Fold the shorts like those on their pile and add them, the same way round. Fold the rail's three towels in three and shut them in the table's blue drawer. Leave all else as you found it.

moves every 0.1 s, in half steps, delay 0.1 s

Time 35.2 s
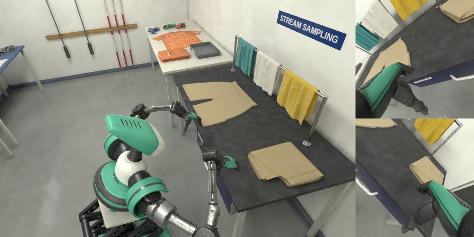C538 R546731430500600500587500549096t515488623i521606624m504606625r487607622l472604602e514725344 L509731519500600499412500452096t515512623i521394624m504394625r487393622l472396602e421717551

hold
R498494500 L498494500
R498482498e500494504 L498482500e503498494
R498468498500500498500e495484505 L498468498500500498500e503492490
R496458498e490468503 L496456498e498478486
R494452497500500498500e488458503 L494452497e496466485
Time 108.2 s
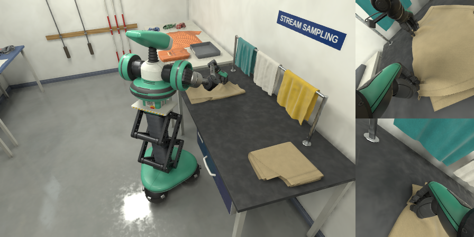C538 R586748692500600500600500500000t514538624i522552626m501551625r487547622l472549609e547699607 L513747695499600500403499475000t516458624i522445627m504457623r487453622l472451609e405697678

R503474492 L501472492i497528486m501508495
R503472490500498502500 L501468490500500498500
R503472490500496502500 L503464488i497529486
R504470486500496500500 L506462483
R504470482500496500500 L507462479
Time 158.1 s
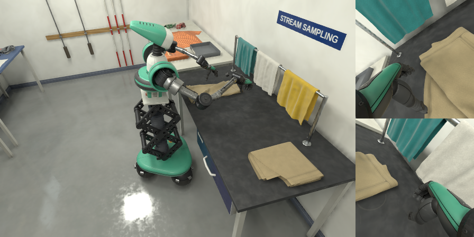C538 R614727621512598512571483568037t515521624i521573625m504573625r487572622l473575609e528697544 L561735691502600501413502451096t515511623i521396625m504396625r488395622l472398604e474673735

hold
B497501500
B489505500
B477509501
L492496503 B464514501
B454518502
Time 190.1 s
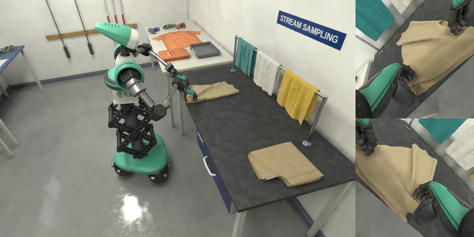C538 R508749630500600500593500538050t515515624i521580626m504579625r488580621l473582610e452713541 L494748681500600500400500496051t515486625i521420625m504421625r488420621l473418609e414679743

hold
Ri500499500
R500496500498500502500 L500496500500500502500
R502486502497500506500 L502486500499500506500
R504474502497500510500i501499501 L504474498499500510500
R503468504495500511500i500500501 L506468499498500514500
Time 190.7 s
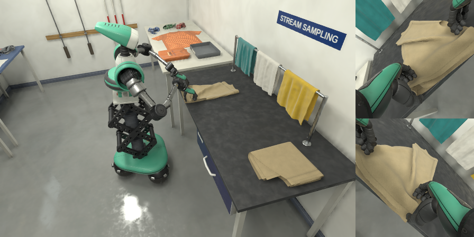C538 R508747630497600499593503538050t515514624i521579625m504579625r488580621l473582610e453713542 L494747681498600500400498496050t515486625i521421625m504421625r488420621l473418609e414679743

R505470505494500513500 L508472499498500516500
R509478505494500513500 L512480501498500514500
R519486508495500509500 L520486500499500510500
R531494512 L532492502499500506500
R535498512500500502500 L538498503
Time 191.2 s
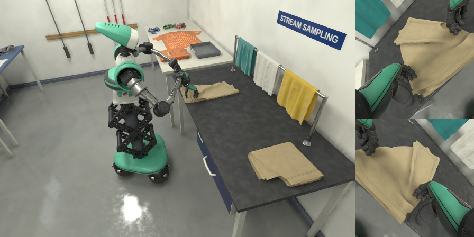C538 R511741631488599494592514537050t515514624i521579626m504579625r488580621l473582610e458710548 L497741681486599499401486497050t515486625i521421625m504421625r488420621l473418609e419676741

R531500510 L536500502
R521506507 L526504501
R512516501 L514512502
R504524500 L504522500
R500526500 L502526500e505504495
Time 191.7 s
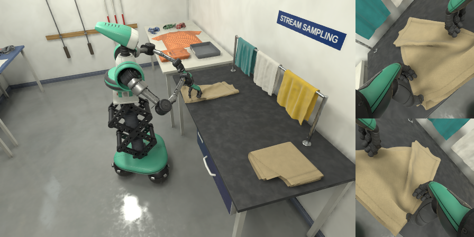C538 R517744633487599494592514537050t515514624i521579626m504579625r488580621l473582610e461710552 L504743681486599499401486497050t515486625i521421625m504421625r488420621l473418609e423677738

R500520500 L500520498
L500508500
hold
hold
L500500500
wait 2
R498502500 L500502500
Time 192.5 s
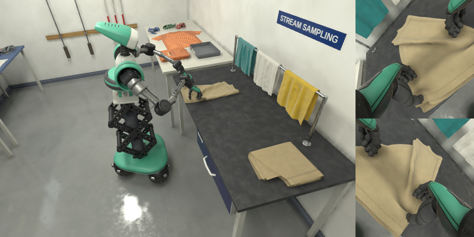C538 R517747633487599495592514537050t515514624i521579626m504579625r488580621l473582610e460711552 L504747681486599499401486497050t515486625i521421625m504421625r488420621l473418609e424677738

hold
R500504500 L498502500
Ri500500499 L498502500
R498504500
Rm500501500 L500502500
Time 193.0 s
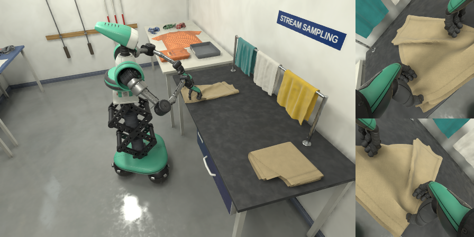C538 R517748633487599495592514537050t515514624i521579625m504579625r488580621l473582610e460711552 L504747681486599499401486497050t515486625i521421625m504421625r488420621l473418609e424678738

L500502500
hold
Li500499500
hold
Ri500499501
L500502500m500499500
R498502500 L496502500
R492502497 L488502497t500499499
R486502496 L482500496
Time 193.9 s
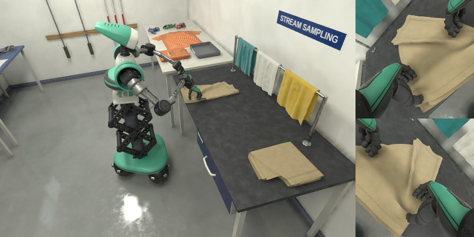C538 R516748633488599495592513537050t515514624i521580626m504580625r488580621l473582610e459711552 L504747681486599499401486497051t515486625i521420625m504420625r488420621l473418609e424678738

R484502496 L480500496i500501500
R484500496m499500501 L480500496t500501500m500501500
R486500496 L481500494
R486500496 L481500494
R484502496i501498499m500499500 L480500496i500502500
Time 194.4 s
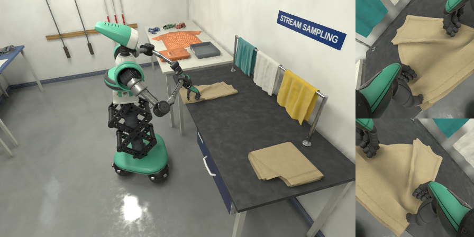C538 R513747632488599495592513537051t515514624i521580626m503580626r488580621l473582610e458711550 L499747680486599499401486497051t515486624i521420625m504420625r488420621l473418609e421678739

R484500496 L480500496m500501500
R484500496m500499499 L480500496
R486500496 L482500496
R486500496m501500499 L482500496
R486500496 L480500496
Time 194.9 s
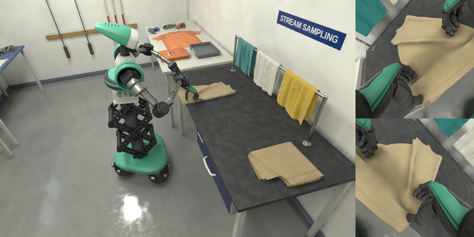C538 R509748631487599495592514537050t515514624i522578625m504579625r488580621l473582610e457712548 L494747679486599499401486496050t515486624i521421625m504420625r488420621l473418609e419678741

R486500496i499500500 L480500496
R486500498 L481500494m500501500
R486500498i499501501m500500501 L480500496
R486500496 L480500496
R486500496 L482500496
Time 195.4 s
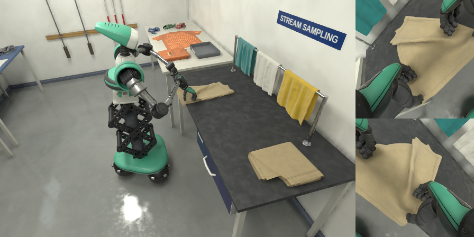C538 R506748630487599495592514537051t515514624i521580626m504580625r488580621l473582610e455713547 L489747678486599499401486496050t515486624i521421625m504421625r488420621l473418609e417678742

R488502497 L487500494i500500499
Rm499499500 L492500497i500499500
Li500499500
Ri500499500
Rm500499500
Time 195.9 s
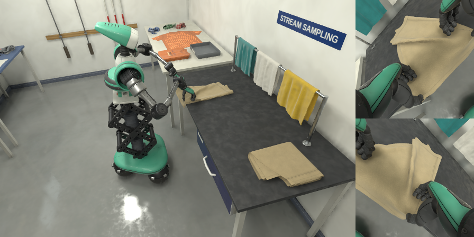C538 R504748630487599495592514537051t515514624i521580626m504580626r488580621l473582610e454713545 L487747677486599499401486497050t515486624i521421625m504421625r488420621l473418609e415678742

Ri500498499
hold
hold
R496494498500500496500i501499500 L498494500500500496500
R492486497503500490500 L496486500501500490500
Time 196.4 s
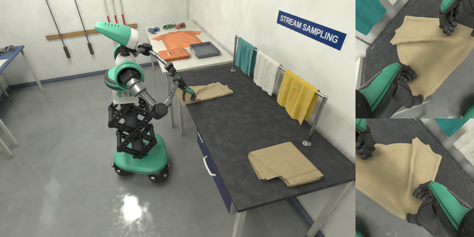C538 R504748630488599495592513537050t515514624i521579625m504579625r488580621l473582610e454713545 L487747677486599499401486497050t515486624i521421625m504421625r488420621l473418609e415678742

R487478494506500485500 L494476499502500482500
R483470494509500479500 L492470499503500476500m500499500
R481466494509500477500m500501500 L490468499501500474500
R481466494511500477500 L490468499501500474500
R483470494509500479500i499500500 L492472499503500476500
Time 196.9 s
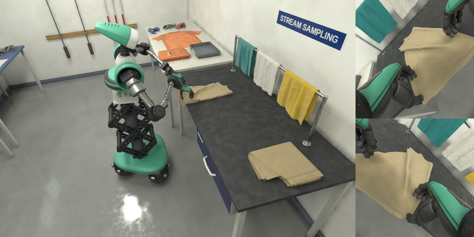C538 R501741629504600501593496538050t515514624i522578625m504579626r488580621l473582610e451712539 L486740677505600500400505496050t515486624i521421625m504420625r488420621l473418609e410678745

R485476494506500481500i499501500 L494476499502500480500
R490484497506500487500 L496484500502502486500
hold
R500498500
hold
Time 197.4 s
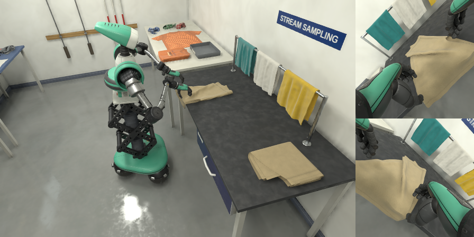C538 R498736628516598506591483537050t515514624i521579625m504580626r488580621l473582610e447712534 L485736677517598501402517497051t515486624i521421625m504420625r488420621l473418609e405678747

hold
B494500500
B481499501
B466499501
B455498501
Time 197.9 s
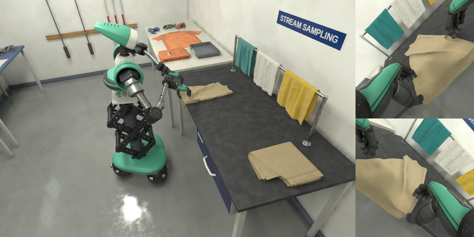C538 R495737627515599506591484537050t515514624i521579625m504580626r488580621l473582610e444712533 L482737676516599501401516497051t515486624i521421625m504420625r488420621l473418609e402678746

B452498501
B458498501
B473499501
hold
hold
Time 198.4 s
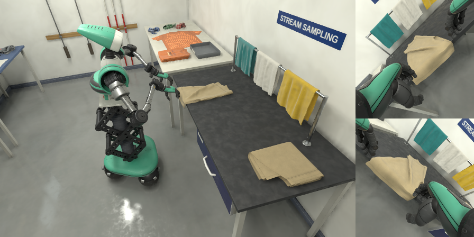C538 R474735621517598507591482537050t515514624i521579625m504580626r488580621l473582610e424712528 L460735670518598502402518497051t515486624i521421625m504420625r488420621l473418609e382678740

hold
hold
hold
hold
hold
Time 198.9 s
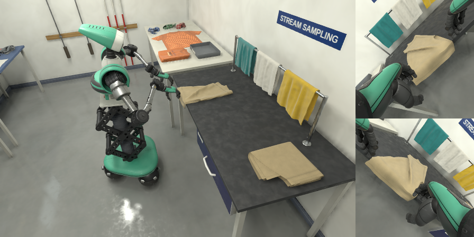C538 R475736621516599506591483537050t515514624i521579625m504580626r488580621l473582610e424712528 L461736670517598502402517497051t515486624i521421625m504420625r488420621l473418609e381678740

hold
R502504500503500494500t500496500i500505500m500504500r500505500l500505500 L502504502501500494500t500505500i500495500m500496500r500495500l500496500
R500508498505498489500t500490500i500510500m500510500r500510500l501506500 L500508504500502486500t500510500i500490500m500490500r500490500l500493500
R498512498508496483500l501505500 L498512504498502482500
R500514498511496479500l500503499 L499514506499502478500
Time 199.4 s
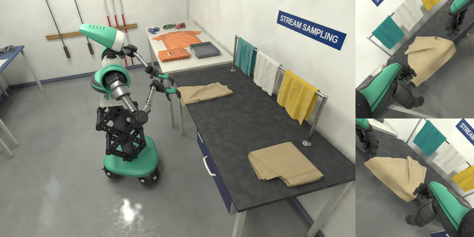C538 R476737621521597509590477538064t515508624i521586625m504586626r488587621l473588610e422712526 L462737671523597501403523497064t515493624i521413625m504414625r488413621l472412609e380679740

R502520498513498477500l499503499 L501516506501502476500l500497499
R504522497513498475500 L501520506499502474500
R504522497513496473500 L501522508500502470500
R502522498513496473500 L501522508500504468500
R502524496516496472500 L501524506500504468500
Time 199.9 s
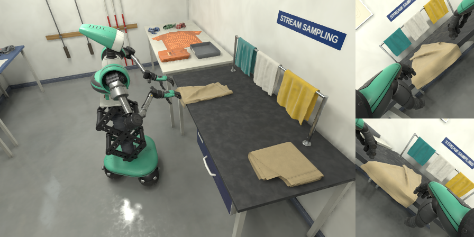C538 R477742621541589521581454537070t515504624i521589625m504589625r488590621l473589609e414712520 L463742673546589500411546499070t515496624i521411625m504410625r488411621l472409608e374683740

R504526497516496470500 L503524508500504468500
R506526497516494468500 L503524508498504466500
R504526497516494468500e459516503 L503526508498504464500
R504528497516496470500e465518510 L503526506500504466500
R506526497516496470500 L503526506500504466500
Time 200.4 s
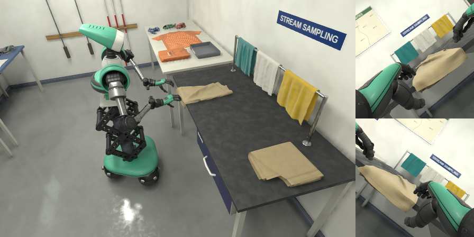C538 R479748621561571534564430532070t515504624i521589625m504589625r488590621l473589609e403715518 L465748675570571498429570501070t515496624i521411625m504410625r488411621l472409608e370690739

R506526499516496470500 L503524506500502466500e514530482
R504526498514496471500 L503524506498502468500
R504522498514496471500 L505522507500504470500
R504522498513496473500 L503524506499504472500
R504520500513494477500 L503520506499502474500
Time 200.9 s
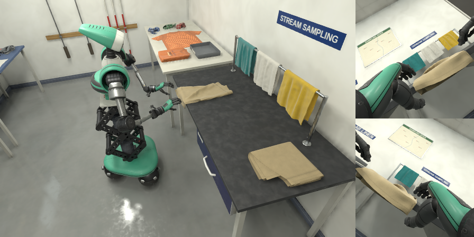C538 R481754621576549544542413524070t515504624i521589625m504589625r488590621l473589609e400719523 L466753677587548495452588502070t515496624i521411625m504410625r488411621l472409608e373698734

R504518500513496479500 L503518506499502478500
R504514498510498481500 L503516506500502482500
R502512500508498485500 L502512504500502484500
hold
R502502500 L500502500500500496500
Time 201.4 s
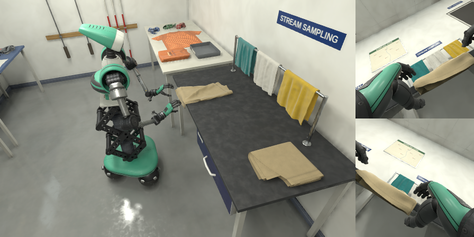C538 R481758621581531550527405516070t515504624i521589625m504589625r488590621l473589609e404722528 L467757678595532493468595502070t515496624i521411625m504410625r488411621l472409608e376705728

R500500498500500500500
hold
R500500500
R500502500500500496500 L502502500500498498500
R502504502503500494500 L502504500499498494500
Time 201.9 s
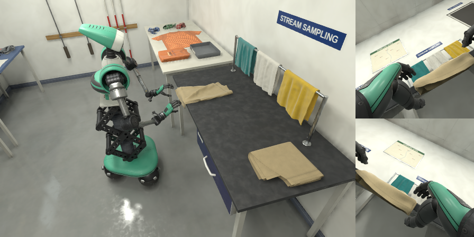C538 R482758621581531550526405516070t515504624i521589625m504589625r488590621l473589609e405722529 L467757678595531493469595502070t515496624i521411625m504410625r488411621l472409608e376705727

R504506502505502491500 L504506500499498490500
R506508503507502489500 L508506501500498486500
R509508505507502489500 L512508501500498486500
R511508505508502487500 L512508501500498486500
R513508508508502485500 L516508502500498484500
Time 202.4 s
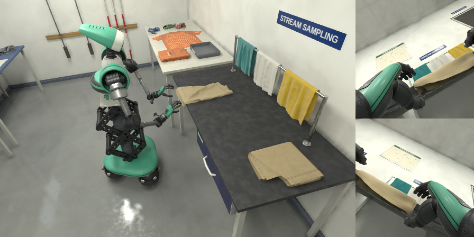C538 R483760622584521551518402511070t515504624i521589625m504589625r488590621l473589609e406724534 L470758678598521495479598501070t515496624i521411625m504410625r488411621l472409608e379710723

R515506508508502485500 L518506502498498482500
R519506510508502485500 L522504501498498482500
R521506511508502487500 L524504501500498484500
R524502515507502491500 L530502502499498488500
R528500516505502495500 L534500500
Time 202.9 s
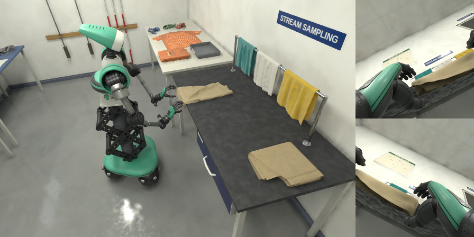C538 R488761624586505550504400503070t515504624i521589625m504589625r488590621l473589609e411727546 L475759679600505496495600500070t515496624i521411625m504410625r488411621l472409608e384716713

R528500516 L536498500
R527498513 L532498502
R517492510 L518494500
R506486503 L506486499
R500480498 L500480500
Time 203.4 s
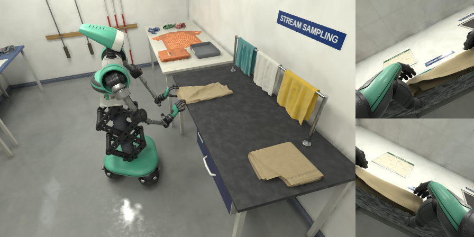C538 R494760628587503550503400502070t515504624i521589625m504589625r488590621l473589609e415727554 L482758679600504497496600500070t515496624i521411625m504410625r488411621l472409608e389717708

R498478498 L498478500
R498486500 L498484500
R500496500
hold
hold
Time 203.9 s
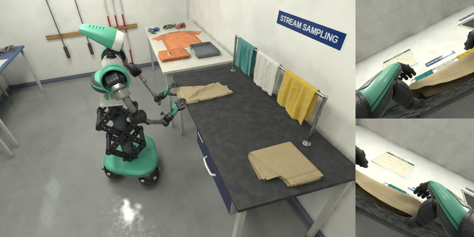C538 R494757627587503550503400502070t515504624i521589625m504589625r488590621l473589609e415727551 L482755679600504497496600500070t515496624i521411625m504410625r488411621l472409608e388715712

L500500500
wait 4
R498496500t500505500i500494500m500495500r500494500l500496500 L498498500t500493500i500506500m500505500r500505500l500505501
Rl500496500
R496496500500498500500t500505500i500494500m500495500r500495500l500498500 L496498500t500493500i500506500m500505500r500505500l500505500
R496496500t500505500i500495500m500495500r500495500l499502499 L496498500t500495500i500505500m500505500r500505500l500504500
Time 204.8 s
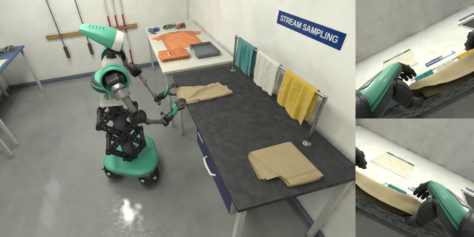C538 R494756628587503550503400502062t515508624i521584625m504585626r488584621l473583611e415727550 L482755679600504497496600500060t515490624i521416625m504415625r488415621l473414609e388715712

R496496500t500505500i500495500m500495500r500495500l499503498 L496496500t500495500i500505500m500505500r500505500l500504500
R496496500t500505500i500495500m500495500r500495500l499504498 L496496500t500496500i500505500m500505500r500505500l500505500
R496496498t500504500i500495500m500495500r500495500l499508498 L496498500500500498500t500496500i500505500m500505500r500505500l500504500
R496496498t500504500i500495500m500495500r500495500 L496498498t500497500i500505500m500505500r500505500l500504500
Rt500504500i500496500m500494500r500495500 L496498498t500496500i500505500m500505500r500505500l500504500
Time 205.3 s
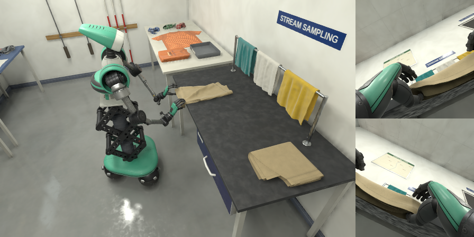C538 R493755627586503551503400502047t515514624i521576625m504577626r488577621l473586610e414726549 L481754679600503497497600500046t515484624i521424625m504422625r488423621l473421609e387715713

R496498500t500504500i500496500m500494500r500495500 L496498500i500504500m500505500r500505500l500504500
R494498499t500504500i500496500m500494500r500495500 L494498499t500497500i500504500m500505500r500505500l500504500
Rt500504500i500496500m500494500r500495500 Lt500497500i500504500m500505500r500505500l500505500
R496500500t500504500i500496500m500494500r500496500 L496500498t500496500i500504500m500505500r500505500l500505500
R494500499t500504500i500496500m500494500r500496500 L496500498t500496500i500504500m500505500r500505500l500505500
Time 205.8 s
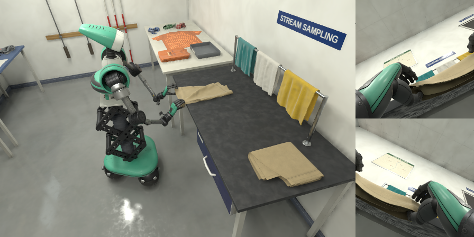C538 R492755627586503551503400502034t515520624i521570625m504568626r488569621l472590609e414726548 L480754678600503497497600500034t515479624i521431625m504430625r488431621l472428609e387715713

R494500499t500504500i500496500m500494500r500496500 L494498499t500496500i500504500m500505500r500505500l500505500
R494498497t500504500i500496500m500494500r500496500 L494498499t500496500i500504500m500505500r500505500l500505500
R494498497t500504500i500496500m500494500r500496500 L494500499t500496500i500504500m500505500r500505500l500505500
Rt500505500i500496500m500494499r500496500 Lt500496500i500504500m500505500r500505500l500506500
R496500500t500505500i500496500m500494499r500496500 L496498500t499496500i500505500m500505500r500505500l500506500
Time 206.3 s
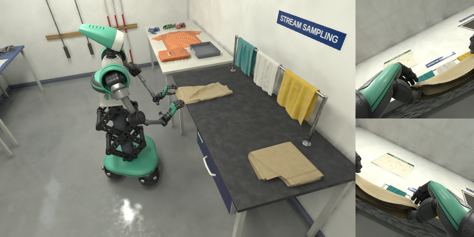C538 R490755627586503551503400502020t515526625i521563625m504559626r488563621l472590609e413726547 L479754678600503497497600500021t516474624i521437625m504438625r488439621l472436609e386715714

R494500499t500505500i500496500m500494500r500496500 L494498499t499496500i500505500m500505500r500505500l500506500
Rt500505500i500496500m500495500r500495500 Lt500495500i500505500m500505500r500505500l500506500
Rt500505500i500495500m500495500r500495500 Lt500495500i500505500m500506500r500505500l500506500
Rt500505500i500495500m500494500r500495500 Lt500495500i500505500m500506500r500505500l500506500
Rt500505500i500495500r500495500 Lt500495500i500505500m500506500r500505500l501506500
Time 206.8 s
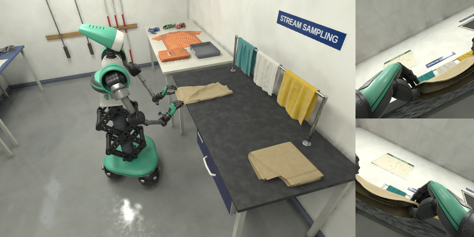C538 R490755627586503551503400502006t515533625i521557625m504551626r488556622l472590609e412727546 L478754678600503497497600500007t515467624i521444626m504446626r488446622l472445610e386714714

Rt500506500i500495500r500495500 Lt500495500i500506500m500506500r500505500l501505500
Rt500507500i500494500r500495500 Lt500494500i500506499m500505499r500504500
Rt500508499i500494499r500495500 Lt500492499i500506498r500503500
Rt500507498i500496499m501496498 Lt501486496i499507497m501506497
Rt502523491i499487495m501492495 Lt503470487i498516493m501510494
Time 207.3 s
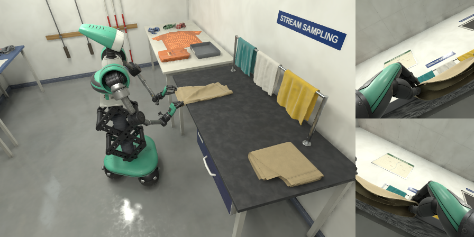C538 R490755627586503551503400502001t515535626i521553626m503550627r488548622l472590609e412727546 L478754678600503497497600500002t515466626i521449626m504450627r488452622l473451610e386714714

Rt504538482i498480491m502488493l500499500 Lt505457477i497523489m501514492
Rt506546474i498476487m502486491l500498501 Lt506456475i497525487m502515491
Ri497477488m503486492
Rl500498501 Li497524488
Rl500499500
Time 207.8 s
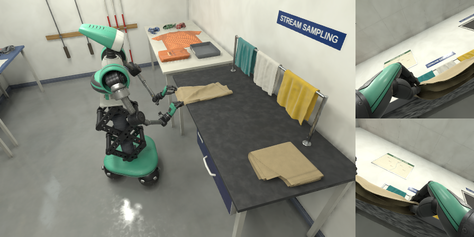C538 R490755627586503551503400502000t515537625i522552626m503550627r488547622l472588610e412727546 L478754678600503497497600500000t515464625i521449626m502449627r488453622l473451610e386714714

hold
Rl501501500
hold
Rl500503499
hold
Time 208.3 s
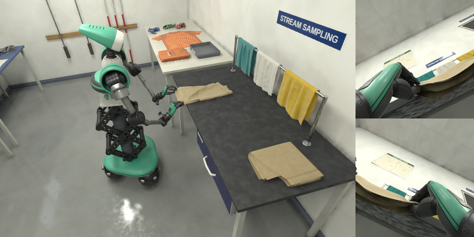C538 R490755627586503551503400502000t516538625i522552626m504550627r488547622l473587610e412727546 L478754678600503497497600500000t516463625i521449626m502450627r488453622l473451610e386714714

hold
R500490500498500504500l500499500 L500490500500500504500
R502480500497500506500 L502480500501500508500
R502470500495500507500l500499500 L502470498501500510500e496474536
R504466498495502509500l500499500 L504466498501500510500
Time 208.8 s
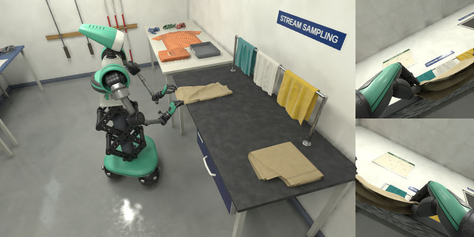C538 R490752627586506550505400503000t516538625i522552626m504549626r488547622l472587610e412726544 L478751678600507497493600500000t516463625i521449626m502451626r488453622l473451610e385713717

R508462501493502511500 L508462501501500512500
R510458501492500513500l500499500e488490466 L510460503500500514500
R510458501492500513500l500499500 L510458503500500516500
R512458503492500515500 L512458503502500516500
R516460504492500515500l500499500 L516460504502500516500
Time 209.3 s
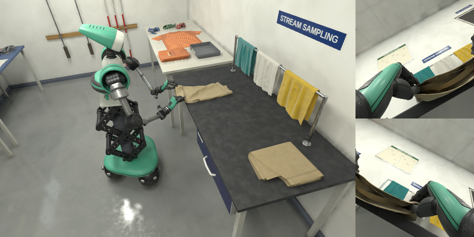C538 R492743627585520549517402510000t516538625i522552626m504549626r488547622l472585610e410723535 L480742678598520497480598501000t516463625i521449626m503452626r488453622l473451610e382705726

R520460504492500515500 L518462504500500518500
R520464504492500515500t505542476l500499500 L520464504500500518500
R519468506492500513500 L519468506500500514500
R518474504493500511500 L517474506501500512500
R514478504495500507500l500499500 L514478504501500510500
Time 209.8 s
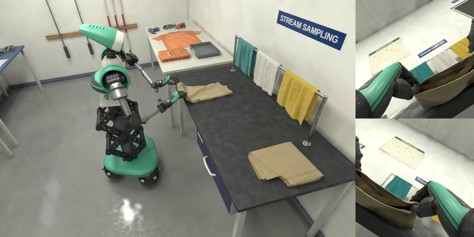C538 R497735628581534547530406517000t516539625i522552626m504549626r488547622l472584610e409722531 L485734679594534497466594501000t516463625i521449626m503452626r488453622l473451610e380697732

R508488501498500504500 L508486503
L502496500
R500498500
hold
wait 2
R508490503500500502500 L508488503500500502500
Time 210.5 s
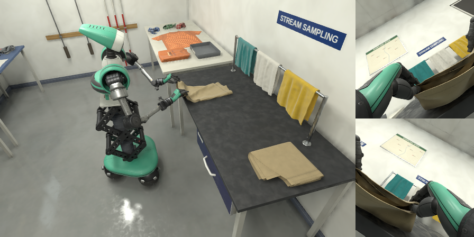C538 R499732629581537546532407519000t516539625i522552626m504549626r488547622l472583610e409722530 L486732680593537497463593501000t516463625i521449626m503452626r488453622l473451610e379695734

R518478504498500504500 L518476504500500504500
R524468505498500504500 L523468507499500506500
R526464505498500504500 L525466507501500506500
R527462507497500506500 L527462507501500506500e509476509
R529460508497500506500 L529458508499500506500
